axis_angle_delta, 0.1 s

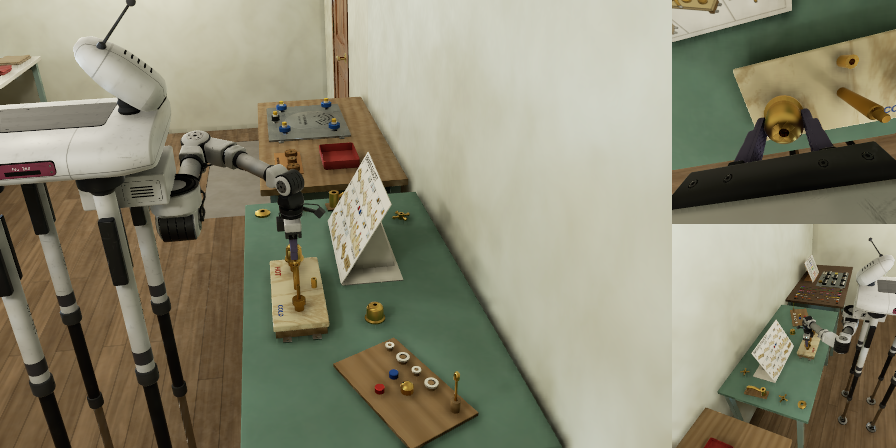R 540 112 112, -1 0 -100, 0 -100 0, 47. Base. Camera 474 -1448 1027, 11 88 -47, 99 -14 -3

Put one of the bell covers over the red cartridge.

position: 0.0 0.0 -0.8; gripper: 3.6
base: 0.0 0.0 0.0
